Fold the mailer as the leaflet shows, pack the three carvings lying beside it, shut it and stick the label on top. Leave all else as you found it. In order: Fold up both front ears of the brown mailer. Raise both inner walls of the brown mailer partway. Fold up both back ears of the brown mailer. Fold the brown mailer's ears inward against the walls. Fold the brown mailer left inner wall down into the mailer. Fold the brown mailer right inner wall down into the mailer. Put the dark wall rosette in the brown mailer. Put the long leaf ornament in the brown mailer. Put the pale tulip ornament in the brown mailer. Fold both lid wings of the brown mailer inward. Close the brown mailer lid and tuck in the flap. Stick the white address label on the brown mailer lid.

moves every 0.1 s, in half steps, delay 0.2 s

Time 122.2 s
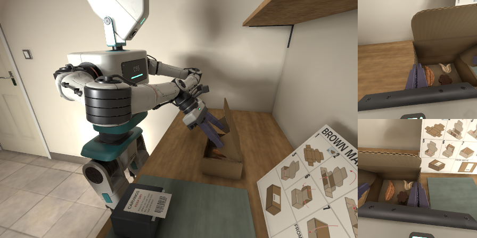C524 R543587387565573479466504406002e469525333 L555592432580558482480496402002e526546515

R492516502496500484500 L496516502496500484500e506412427
L500508504e500460465
L502504504500498500500
hold
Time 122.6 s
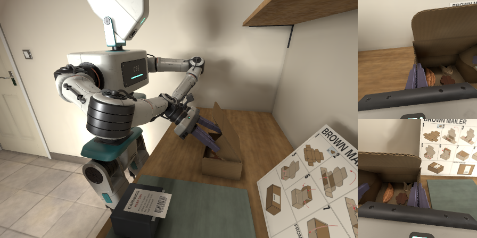C524 R540591387576560476466506406002e469532333 L553595432588542480479496402002e528529501

R500500500499500502513
R500502500500500500500
hold
hold
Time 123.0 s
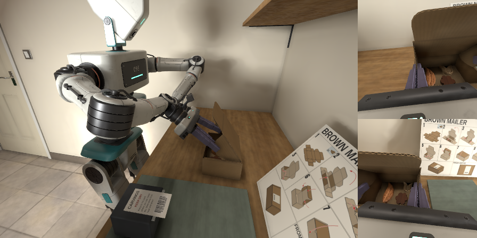C524 R540591387576560476467505406002e469532333 L553595432588543480480495402002e528528500

R502500501500502500515 L500502500
hold
R500500500
R492494498495492504500e492482490
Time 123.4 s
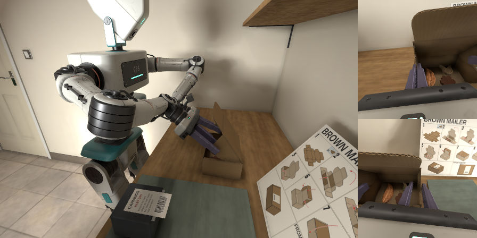C524 R541591388576560476466505406030e469532333 L553595432588542480480496402002e528528500

R482486494489482510500e481468482
R473474498491482515500e476460479 Le501502503
R462462505499492518500e481460484
R462460494507502520500e475462480
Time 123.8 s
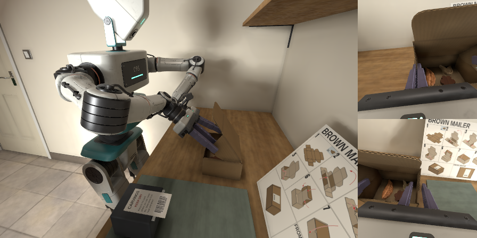C524 R538589387575563479474499404030e468529332 L553595432588542480480496402002e528528500

R468472467511508521500e456470469
R478484447513512517500e442478461
R483490439515512514514
R505474445521524515500
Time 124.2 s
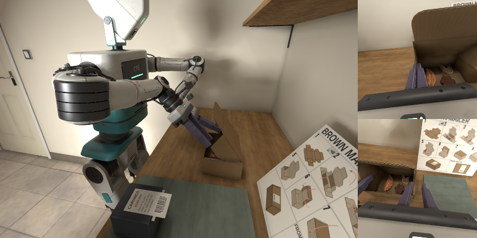C524 R530582383565574482472501404030e461521327 L553595432588542480480496402002e528528500

R531450460527540518528
R549434473530550520500
R553430480532552521514
R552430479533552522500
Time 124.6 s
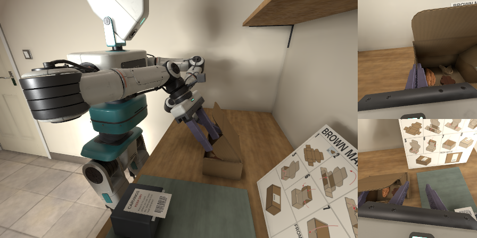C524 R533574372551584483450513414058e453518323 L553595432588542480480496402002e528528500

R551430481532554521513
R548438498529554517500
R544450524527554514509
R537468552522552511500e556472566
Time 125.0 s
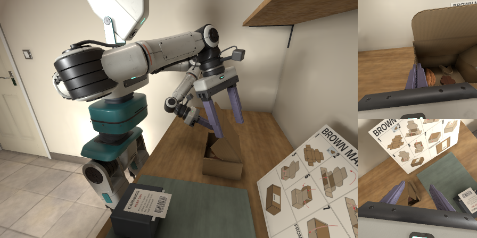C524 R545558368530595489418520446085e463511331 L553595432588542480480496402002e528528500

R530486578514550508510
R525496591510550506500
R525498596511548504506
R522510585511544504500
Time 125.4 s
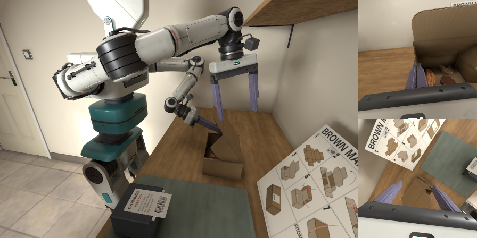C524 R552552382519598494403518484104e476505345 L553595432588542480480496402002e528528500

R518530571509538505500
R514532548505524503500
R507514520
R501502503501502498500
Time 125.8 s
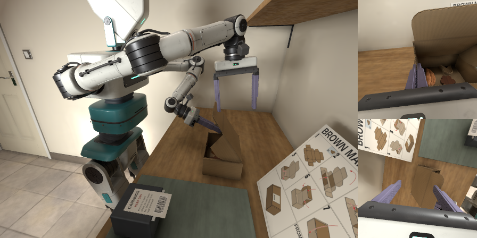C524 R556556399513599496402514516110e485505361 L553595432588542480480496402002e528528500

hold
R501500498
R496506500
R485512502
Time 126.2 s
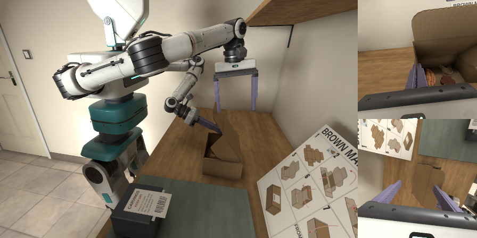C524 R557557401514599496403514519110e486506363 L553595432588542480480496402002e528528500

R475518506
R474520508
R474526508
R473532507
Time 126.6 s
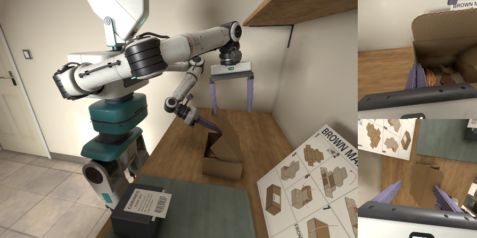C524 R553559401514599496403515519110e485507360 L553595432589542480480496402002e528528500

R476540505
R484546504
R490546501
R497544501500498500485
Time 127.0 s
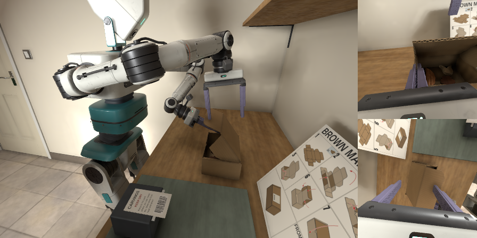C524 R548566403514599496403515519110e484509355 L553596432589542480480495402002e528528500

R500544500
R499542497499500502460
R494540494499500497500
R491532492499500490480
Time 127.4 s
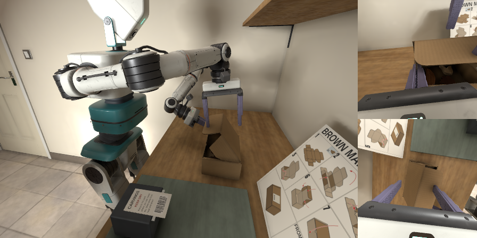C524 R547575403513599496403514518098e484513354 L553596432588542480480496402002e528528500

R489524491499500495500
R494520494500500504500
R502518497502500508500
R505516499503500511500
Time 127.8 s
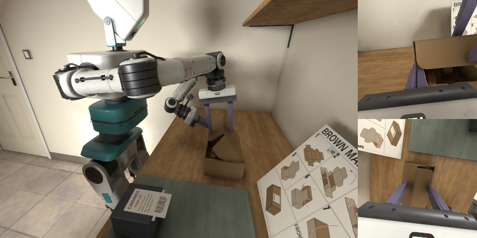C524 R545581402516599496403516518068e483516350 L553596432588543481481497402002e528528500

R503510499502500508500
R500508500501500503497
R500506500500498500506
hold
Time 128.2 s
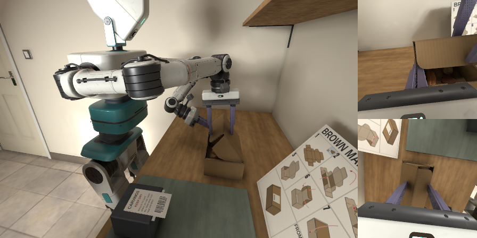C524 R545582402510599498402510519068e484518352 L553596432588543481481497402002e528528500

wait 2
L500500500497502501510
L500500500497502501509
hold
R500506500501500503490
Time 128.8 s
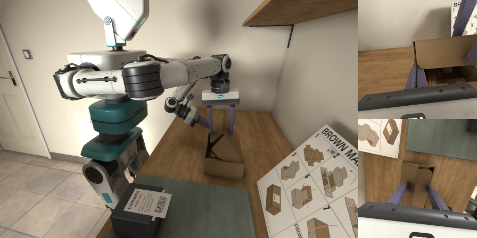C524 R545582402510599498402511519066e484518352 L553596432588543481481496402002e528528500

hold
hold
R498508499499498502506 L501496498500500500510
hold
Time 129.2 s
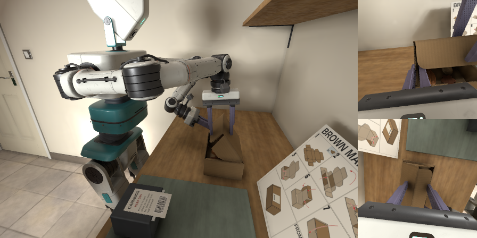C524 R546582402510599498402510519059e484518352 L553596433588543480480496402012e528528500

hold
R500506500
hold
R500500500500500500500 L500500500
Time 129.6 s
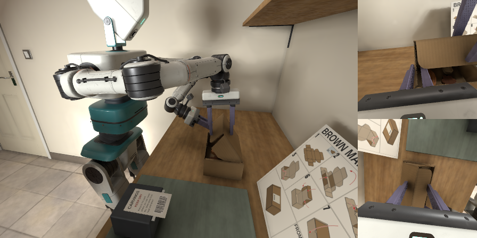C524 R545582402510599498402510519066e484518352 L553595433588543481480496402021e528528500

hold
hold
hold
hold
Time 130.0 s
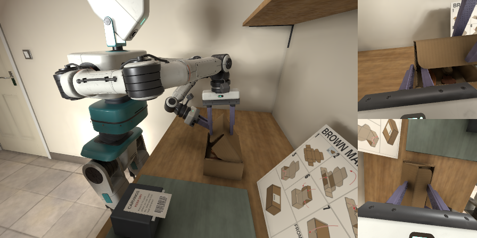C524 R545582402510599498402510519066e484518352 L553595433588543480480496402022e528528500

R502506501 L501500498
R502508501 L499498497
R502510501500498500500 L485498505504504500500
L467498513511508502500
L449500519509504508500
L444500520505500512500e498488492
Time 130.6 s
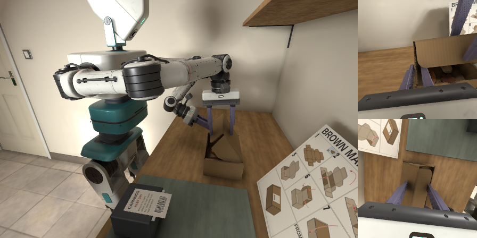C524 R546583402510599497402510518066e484518352 L551595433588544479478498402022e528528500

L462504533502502515500e500472519
L483504548500504519500
L500506558499504521500
L508506561499504521500
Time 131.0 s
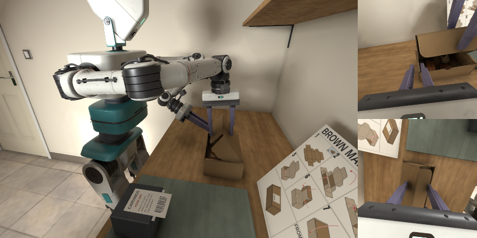C524 R545583402510599498402510518066e484518352 L541595439583552479476500403022e528524502

L511506560499506521500e478464608
R500504500500500500496 L511504556499506521496e470466610
R496512500498496492500 L520494537500506523500e463474606
R491520499496494484492 L530486516498506527492e461480586
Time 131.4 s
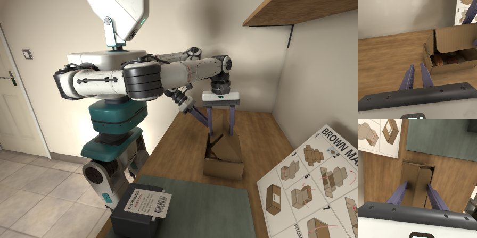C524 R546583402510599498402510518066e484518352 L543596453573564476472495404022e526517524

R489524498495494481500 L536480503497506528500e464474565
R488524500494496483500 L535478500496506530488
R488526500496498484500 L534476502496508530500
R488526500496498484495 L533478503497508528500
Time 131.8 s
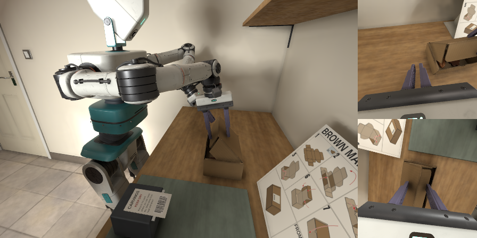C524 R544586402522597495404522514059e482519348 L549593456557577472469488406009e518512543

R490528501496500484500 L534478502497506528500
R490528501496500484497 L534478502496506530491
R493528500495500485500 L533478503494506529500
R490528501496500491520 L530478504496506526500
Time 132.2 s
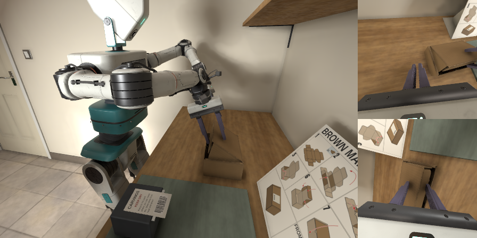C524 R541591403535593492408536513055e479521344 L557588457537587467469478408000e513507548

R482524503501500505500 L516486500497504517500e506496490
R475522504505498519523 L504498498499502506500
R478516501505498526500
R485514502506500529500 L499502502
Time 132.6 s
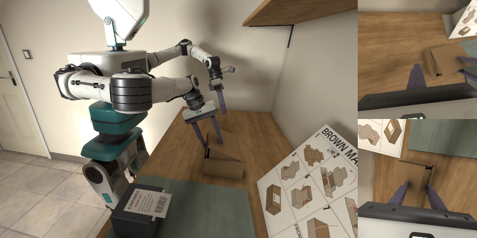C524 R538596403537592491408538513071e478523343 L562584457521590463470470409000e514506547

R489518503506500529500
R493520500506500522500
R496518500504500514500
R497518501500500507500
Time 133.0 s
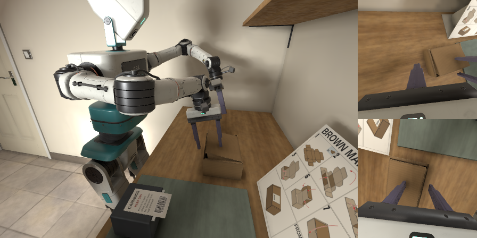C524 R535599404518598496403519513078e480525345 L562584457522590463469471409000e514506547

R498518499
R500516500
R500510500
hold
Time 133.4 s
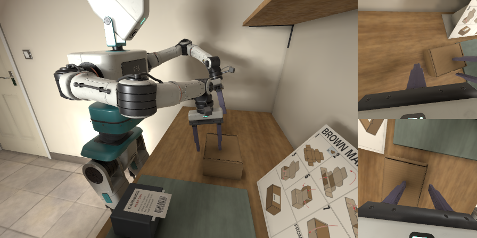C524 R535603404514599497402515513078e481527346 L562584457522590463469471409000e514506547

hold
R500488500
R498466499501500503496
R495434488501500505500
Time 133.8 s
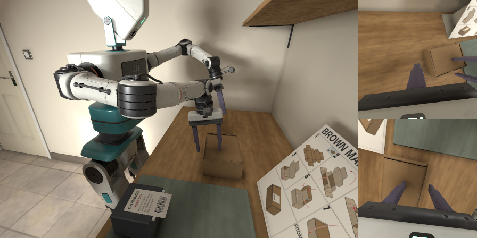C524 R535603404515599497402515514078e481527346 L562584457522590463469471409000e514506547

R486414473501500510483e487452487
R474424445503502518500
R463444422505502526472
R455460408505500531500
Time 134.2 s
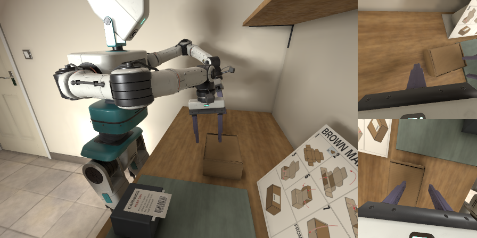C524 R533588399509600498401509514073e479520344 L562584457522590463469471409000e514506547

R454466405504500533497
R452474404504502533500
R453480403504502533500
R451488401504502533500e478486482
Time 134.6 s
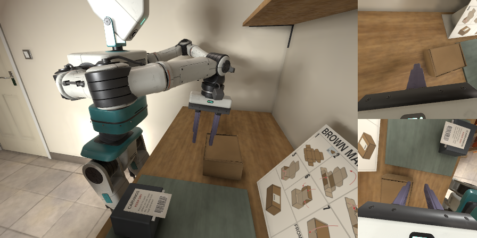C524 R523579379486599502402486515047e471517336 L562584457522590463469471409000e514506547

R451492401505500535500e482470492
R451496401503500534500e488464500
R453504403504502533500e498478503
R454512401504502533500e507490509
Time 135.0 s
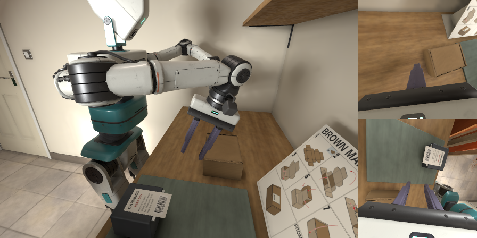C524 R512577358461592507409461514047e466514332 L562584457522590463469471409000e514506547

R457522405503500530500e519508511
R467546427502500524500
R476566451500498516500
R488550474499498509500
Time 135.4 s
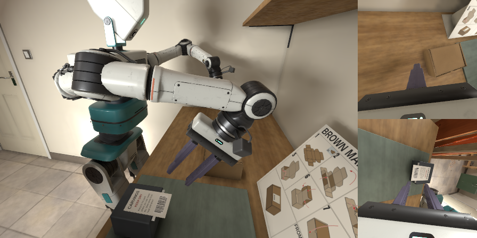C524 R502580337441580511421440514047e467512333 L562584457522590463469471409000e514506547

hold
hold
hold
hold
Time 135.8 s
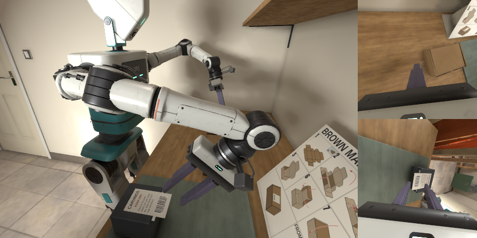C524 R499588332436576512425435513047e470519334 L562584457522590463469471409000e514506547

hold
R488516505
R475534506500502500500
R471540506500504500500
R471538506
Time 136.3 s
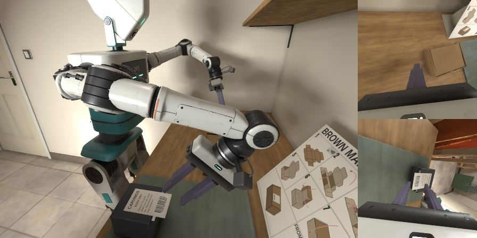C524 R499590333437577511424436513047e469519334 L562584457522590463469471409000e514506547

R471536506
R472532504500500500487
R485512502
R498488499500500500473
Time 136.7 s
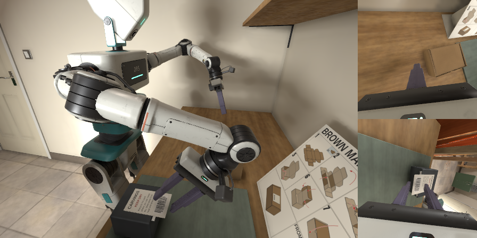C524 R492598334437577512425436514047e464522329 L562584457522590463469471409000e514506547

R504476500
R504478500
R502486501
hold
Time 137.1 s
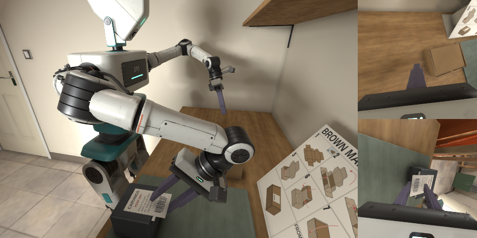C524 R491597334437577512425436514033e462521328 L562584457522590463469471409000e514506547

hold
R500502500500500500480
hold
hold
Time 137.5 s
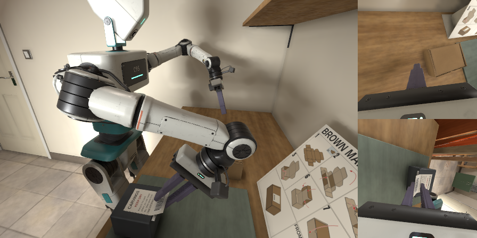C524 R491596334437577512425436514020e462520328 L562584457522590463469471409000e514506547

hold
hold
hold
R508480498
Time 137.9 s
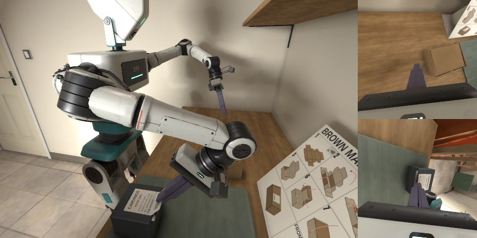C524 R490595334436576512426435514000e462520328 L562584457522590463469471409000e514506547

R513456498
R514440496
R510436499e503468506
R515422502500492500500e514440524
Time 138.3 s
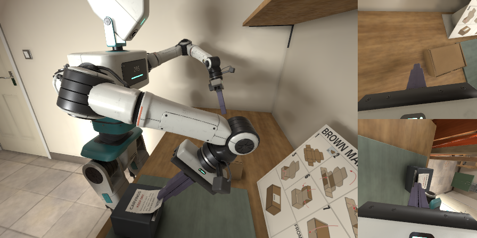C524 R492591334437576512425435514000e462518328 L562584457522590463469471409000e514506547

R523416509500482500500e527420544
R528436524499462502500e534436553
R530468536499442502500e536464549
R530486539501434503500e534476545
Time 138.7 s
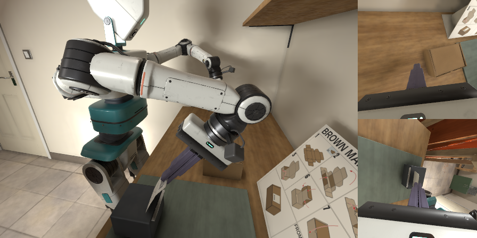C524 R495574335436577508424436509000e465506333 L562584457522590463469471409000e514506547

R535488539501434503500
R536492542499434502500
R537496543499434502500
R538498541499434502500
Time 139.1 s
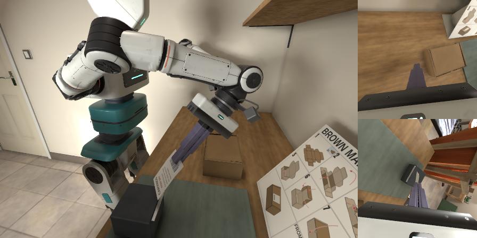C524 R502569343438576478429435474000e472499344 L562584457522590463469471409000e514506547

R540500542499434502500
R541500545500434500500
R542500546500434500500
R542500546498436499500
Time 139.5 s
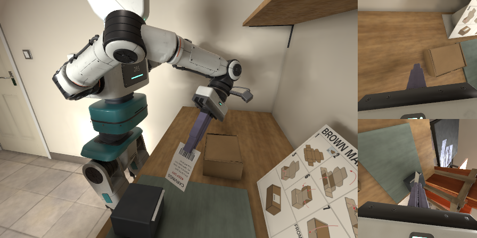C524 R511568352456574449452433444000e477495353 L562584457522590463469471409000e514506547

R543502549498436499500
R544502552499434502500
R544500552499434502500e498480520
R546500553500434500500
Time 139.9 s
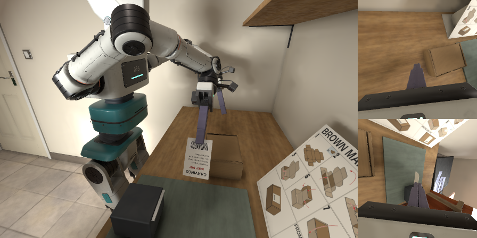C524 R520568363487573433485432428000e479492359 L562584457522590463469471409000e514506547

R545500554499434497500
R544500556499434497500
R543502558500434500500
R543502560500434500500
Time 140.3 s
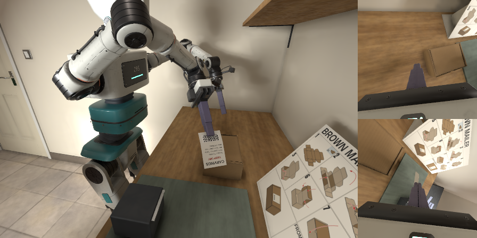C524 R530568375521572434522431431000e478488362 L562584457522590463469471409000e514506547

R542506562498434499500
R539510563499434497500e488500481
R539514563501434498500e488504474
R538514565501434498500
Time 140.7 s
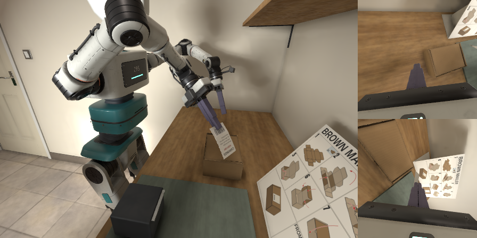C524 R540569388551572452553430451000e476487360 L562584457522590463469471409000e514506547

R534514560501440498500
R520508537500462500500
R505502512500486500500
hold
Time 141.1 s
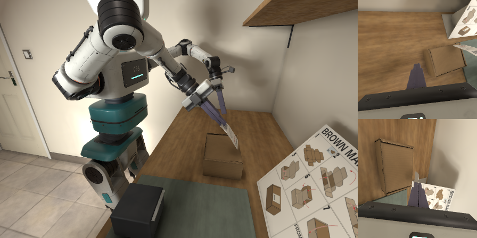C524 R548572402568571482568429482000e474489354 L562584457522590463469471409000e514506547

hold
R500514500 L500500472502500501500
R497528501 L499500446504500505500
R497534498500500500500 L499500434503498506500
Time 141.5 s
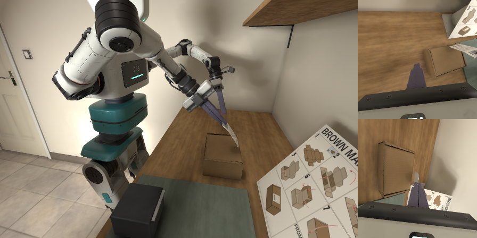C524 R549572403569571486569429486000e473490352 L562584457522590463469471409000e514506547

R498532499 L499500434504498505500
R497530501 L498498436504498505500
R495528501e510510503 L498498436502498504500
R487526502e507508504 L499500439502498504500
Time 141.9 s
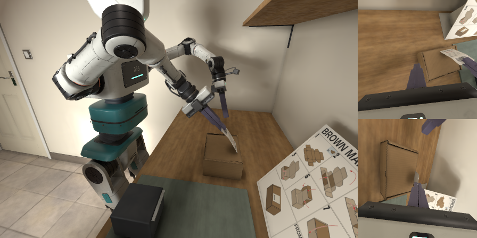C524 R548579403569571486569429486000e476494353 L562584444519592466471472408000e520504534

R482524503e506510501 L499500439501498505500
R479524504e507514500 L498500436501498505500
R482524503e508512502 L498498436502498504500
R482526503e508510502 L498498436504500505500
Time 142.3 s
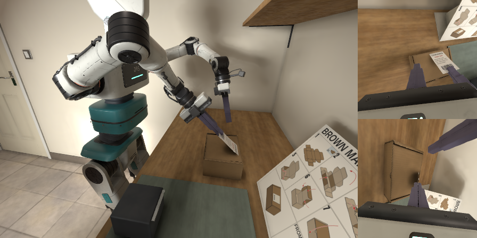C524 R546585404569571486569429486000e478496353 L561584430515594469474473407000e524504519

R484528504 L500500437504500505500
R489528503 L500500437502498504500
R492530502 L498500436502498504500
R492530502 L498498436502498504500
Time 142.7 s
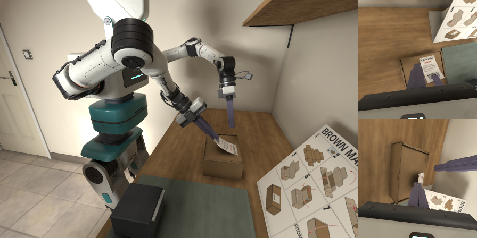C524 R542590405569571486569429486000e480500354 L561584416512595472475475406000e525505504

R493528500 L500504442502498504500
R496518500 L500528465504498505500
R500506500 L497554489504500505500
L497566501504500505500
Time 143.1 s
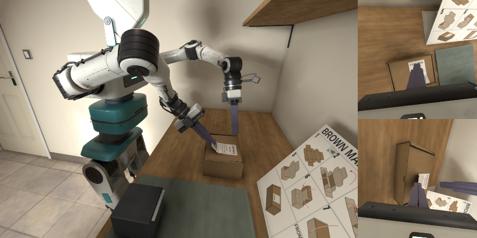C524 R540597405569571486569429486000e482504355 L560584403509596474478477405000e524509488

L496564502504500505500
L497546501
L500526500
L502516501
